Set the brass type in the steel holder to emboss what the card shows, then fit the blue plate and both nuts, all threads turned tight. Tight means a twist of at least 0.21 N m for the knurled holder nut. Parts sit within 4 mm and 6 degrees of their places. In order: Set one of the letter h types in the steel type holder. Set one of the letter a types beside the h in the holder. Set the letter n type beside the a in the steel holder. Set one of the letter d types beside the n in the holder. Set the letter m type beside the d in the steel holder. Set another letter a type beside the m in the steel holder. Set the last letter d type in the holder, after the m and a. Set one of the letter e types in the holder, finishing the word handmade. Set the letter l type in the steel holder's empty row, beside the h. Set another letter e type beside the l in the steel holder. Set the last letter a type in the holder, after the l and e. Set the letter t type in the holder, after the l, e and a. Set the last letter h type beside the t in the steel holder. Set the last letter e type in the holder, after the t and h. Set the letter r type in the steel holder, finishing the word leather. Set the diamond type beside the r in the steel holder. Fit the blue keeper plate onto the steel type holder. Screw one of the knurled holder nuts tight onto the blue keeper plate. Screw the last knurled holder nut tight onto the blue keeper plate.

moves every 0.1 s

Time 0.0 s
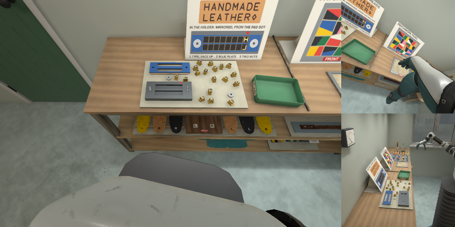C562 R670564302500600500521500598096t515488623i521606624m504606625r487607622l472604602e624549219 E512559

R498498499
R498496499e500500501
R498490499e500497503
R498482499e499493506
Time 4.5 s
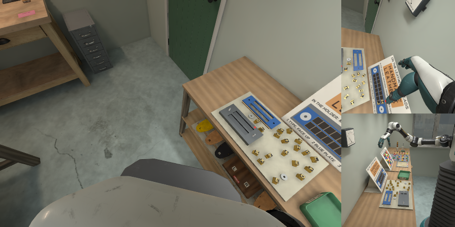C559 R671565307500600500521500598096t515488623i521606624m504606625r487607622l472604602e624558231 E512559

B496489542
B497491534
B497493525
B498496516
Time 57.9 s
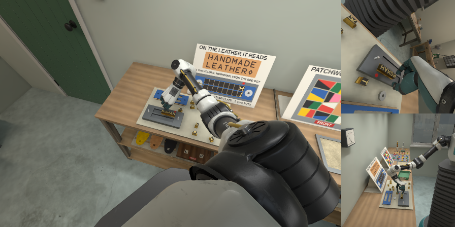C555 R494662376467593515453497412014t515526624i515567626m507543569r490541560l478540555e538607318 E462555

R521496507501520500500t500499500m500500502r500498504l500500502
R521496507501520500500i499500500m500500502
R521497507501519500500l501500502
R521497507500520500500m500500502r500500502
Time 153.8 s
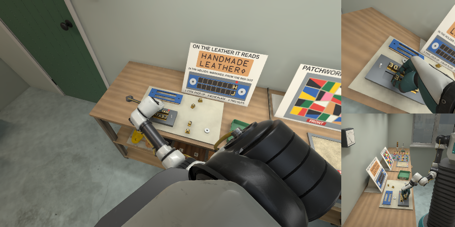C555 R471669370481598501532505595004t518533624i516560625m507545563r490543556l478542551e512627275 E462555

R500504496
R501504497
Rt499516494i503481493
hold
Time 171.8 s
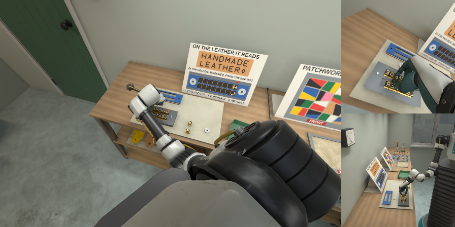C555 R472661374478597496535512593005t515533624i516560625m507545563r490543556l478542551e511625283 E462555

R475507493498495501500
R487503496
R496500498
R499498499
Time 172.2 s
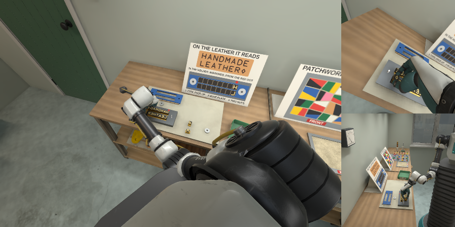C555 R464663372478597492529514594005t515533624i516560625m507545563r490543556l478542551e506623283 E462555

hold
hold
R499502498499498496500
R499506498499496492500
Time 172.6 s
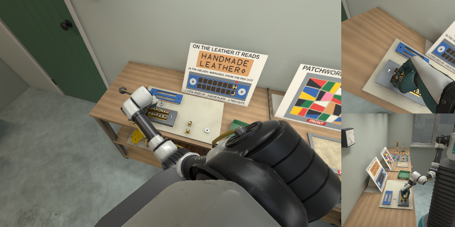C555 R463664372481598491528514595005t515533624i516560625m507545563r490543556l478542551e506623283 E462555

R500508498499497493500
R501508498
R501506499
R502504499
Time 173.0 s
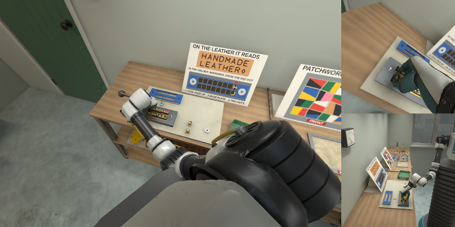C555 R464668372486598490527513595005t515533624i516560625m507545563r490543556l478542551e504623283 E462555

R502502500
R501500501501500500500
R500500500505500498500
R499501497509500497500
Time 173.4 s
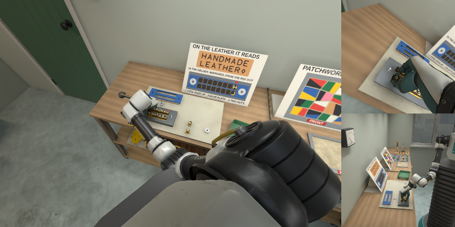C555 R464669372487599494527509596005t516533624i516560625m507545563r490543556l478542551e505623283 E462555

R499503495510500497500
R499502496508500498500
R500501497
R500500498502500499500
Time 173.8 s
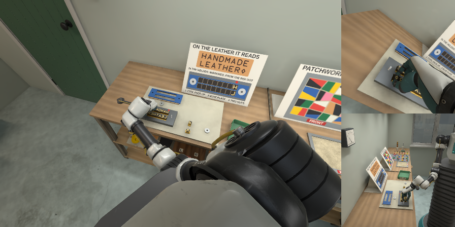C555 R464670372490599503527500596005t516533624i516560625m507545563r490543556l478542551e505624278 E462555

hold
R499499499500500500500
hold
hold
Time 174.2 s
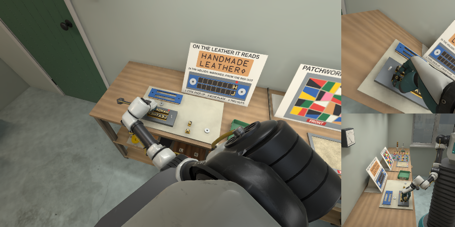C555 R464670372490599503527500596005t516533624i516560625m507545563r490543556l478542551e505624278 E462555

hold
R500498499t500510497i501491497
Rt501500500i500499500
R500496499t500498500i500502500
R500494499t500497500i500503500
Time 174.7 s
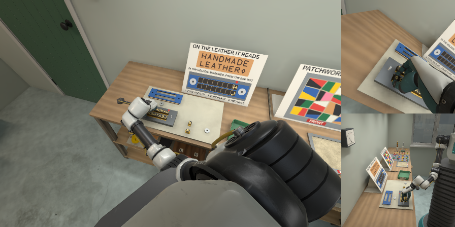C555 R464670372490599503527500596007t516531624i515562625m507545563r490543556l478542551e505624278 E462555

R499489499
R500484500t500500499i500500499
R506480508500500499500t500488500i500512500m500499504r500498504l501498502
R513481518t500476501i500525501r500499503l500499503
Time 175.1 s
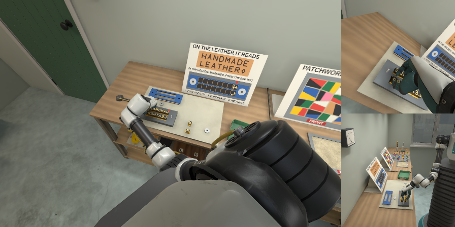C555 R464666372490599503527500596010t516529624i516564624m507545563r490543556l478542551e504624279 E462555

R521486531499500497500t500466501i500534501m500498508r500498507l501498505
R528492540499501496500t500470499i500526500m500499507r500500504l500499504
R531495545499501496500t500482497i500517497m500500506r500500504
R531498545499501497500r500500502l500500502
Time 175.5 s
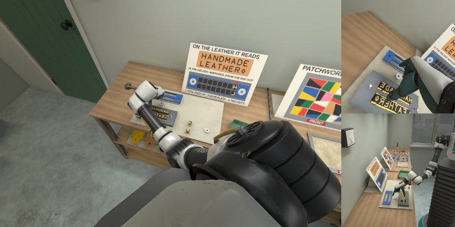C555 R475662388495600502528500596067t516491624i515602625m506543572r490541563l478540557e510621293 E462555

R531503544499501497500r500500502
R530507542499501496500r500500502l501500502
R524509533m500500501
R517507524500500498500r500499501
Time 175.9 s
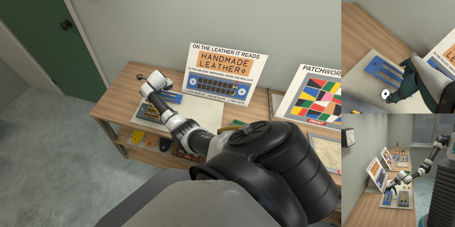C555 R487665405499600500529501596070t515488623i515604624m506543574r490541565l479540559e513614307 E462555

R509504511l500499501
hold
hold
hold
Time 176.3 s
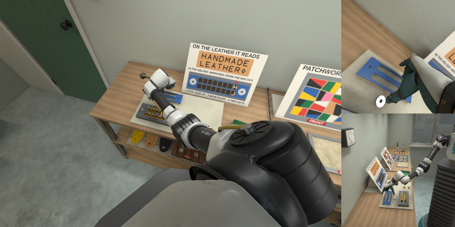C555 R490666408500600500529500596070t515488623i515604624m506543574r490540566l478539560e513612309 E462555

hold
hold
Ri501502499m500500501
Ri503502499m499502515
Ri506502499m498515536
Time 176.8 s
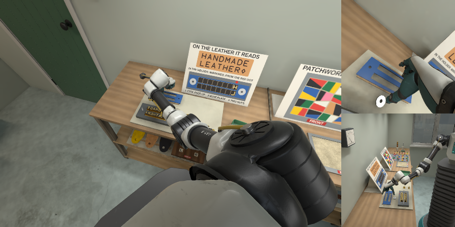C555 R489666408500600500529500596070t515488623i517602625m506544585r490540566l478539560e513612309 E462555

Ri507503500m499547546
Ri505504499m501558532
Rm502540513
Rm501521500
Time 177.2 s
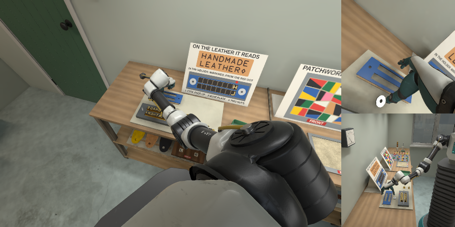C555 R489666408500600500529500596096t515488623i523606624m506600626r490540566l478539560e513612309 E462555

hold
hold
hold
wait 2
R500503499t499513502i500494501m500492500
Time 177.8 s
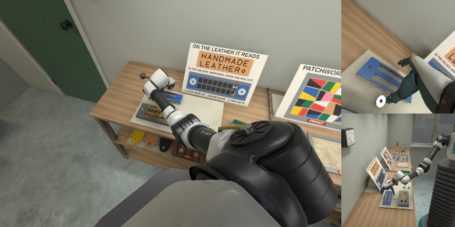C555 R489666408500600500529500596096t516488623i523606624m506606625r490540566l478539560e513612309 E462555

R500508499t499518502i500488501m500487500
R500511499i500487500m500487500
R499511499t500505500i500489500m500489500
R499511498t500502500i500495500m500495500
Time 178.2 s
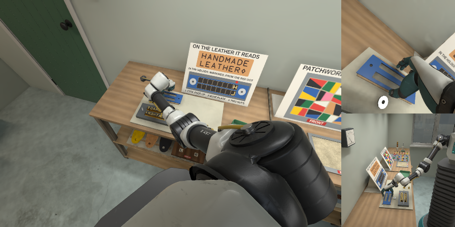C555 R489671408500600500529500596071t515505625i523591625m506591625r490540566l478539560e512611310 E462555

R500509498t500503500m500499500
R500505498t500508500i500498500m500499500r500500499l501501498
R500502499t500501500i500499500r501500500l501500500
Rt501505500i500497500m500496500r500500499l501500499
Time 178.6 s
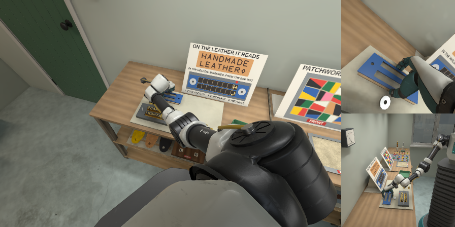C555 R489674408500600500529500596067t514507624i523589625m506589625r490540565l479539559e511611311 E462555

Rt501506500i500496500r500500497l500500497
Rt501507500i500496500m500496500
Rr500500497
R500501501500497499500t501505500i500497500m500498500r500500497l501501498
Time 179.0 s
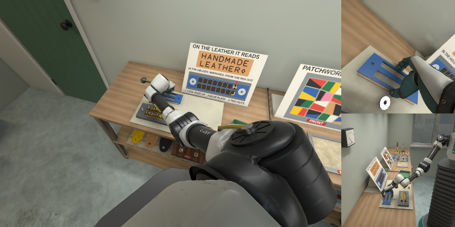C555 R489674409500600500529500596065t515507624i523587625m506587625r490540562l479539556e511611311 E462555

R500501504500494499500t501503500i500498500m500499500r500501498
R500501508500490500500i500499500l500501499
R500500511500487500500t500503500r500501500l500500501
R501500512501485500500t500503500m501500500r500500501
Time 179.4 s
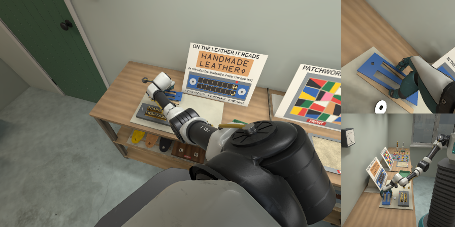C555 R489674413500600499514500599067t515505624i523587625m506587625r490541561l479540555e511609314 E462555

R501500512501485500500r500500502l500499502
R501500509501488500500t499502500i501500500m500501500
R501500506500491500500r500500502l500500502
hold
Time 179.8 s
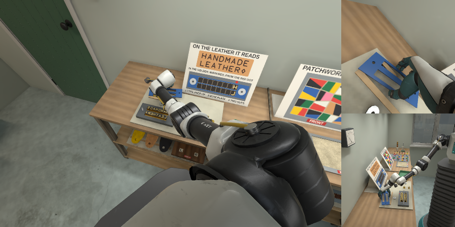C555 R489674416500600500499500600069t515503624i524588625m506588625r490541563l478540557e512605317 E462555

hold
R500499499m500499500
Rt499505500
Ri499499500l501500499
Rt500503500i500499500
R500498499t500499500i501500500m500501500l499500500
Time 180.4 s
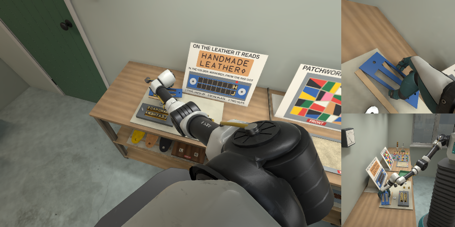C555 R489674417500600500499500600069t516503624i524588625m506587625r490541563l479540557e512605318 E462555

Rt500497500i500502500m500503500l499500501
R500499499t500495500i500505500m500505500
R500500498
R500500498t500498500i500503500m500503500
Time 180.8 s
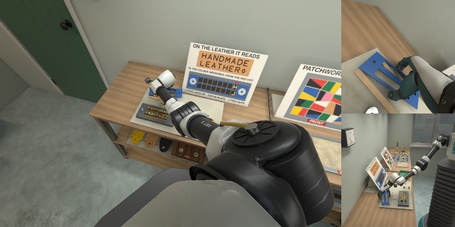C555 R489675416500600500499500600079t515499624i524593625m506592625r490541563l478540558e511605317 E462555

Rt500508500i500494500m500495500r500499503l501499502
R500499498m500495500
Rt500508500i500494500m500495500
Rt499508501i499497500
Rt500520500i499490500m500493499r500500497l500501498
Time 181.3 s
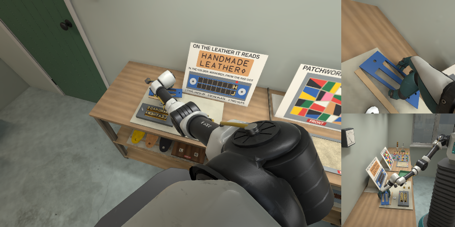C555 R489675416500600500499500600069t516504624i524589625m506587625r490540566l479539560e511605317 E462555

Rt501531497i499484500m500487498l501500497
Rt501533496i499483500m500486498r500500497l501500497
Rt501533495i499482499m500485498r500500497l501501497
Rt501532496m500486498r500500497l501500497
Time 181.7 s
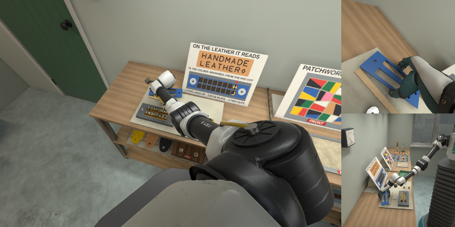C555 R489675416500600500499500600066t516506624i524588625m506586625r491540562l479539556e511605317 E462555

Rt501529496i499484499m500487498r500500497l500500498
R500496499t501527497i499485499m500488498r500500497l500500498
R500492499t500526498i499486500m500489499l500500498
R500486499t500524498i499487500m500490499r499501498l500501498
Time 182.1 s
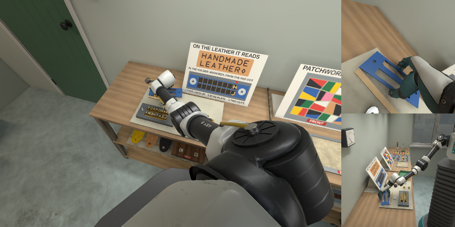C555 R489674416500600500499500600067t515505624i524588625m507586625r491540559l479540553e512605317 E462555

R500482498t501522499i499488500m499491499
R500479498r500501498l500501499
R500478497t502524498i499487499m500489498r500501499l500501499
R498480490500501500500t502529497i499484499m500487498
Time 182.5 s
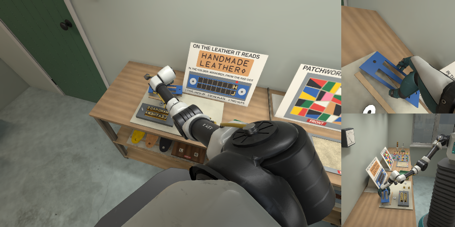C555 R489667416500600500499500600067t515505625i524588625m506587625r490541557l479541552e514607315 E462555

R495485480500504500500t503533496i499483499m500486498r500502499l500501499
R492489468500506500500t503532496
R489491460500508500500t503531496
R488492455500509500500t503530496i499484499m499487498
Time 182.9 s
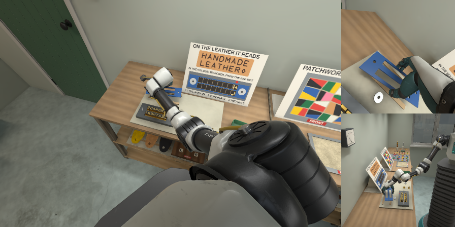C555 R486663405500600500506500600066t515505625i524588625m506586625r490543556l478542551e517615306 E462555

R487492453500509500500
R488495453500509500500t502528497i499485499m500488498
R488499453499509500500t502527497
R488502456499509499500t502525497i499486499m500489498
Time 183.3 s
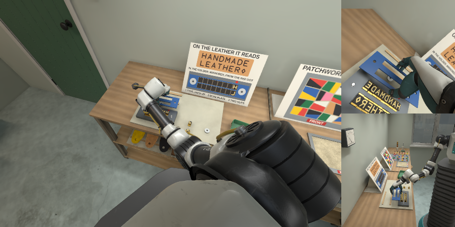C555 R482661389500600501517499598067t515506624i524588625m506586625r490543556l478542551e515623291 E462555

R488504459499508499500t502525498
R491506467500506500500t501524498i499487500m499490499
R493508475500505500500t501523498i499488500m499491499
R496505486t501522499
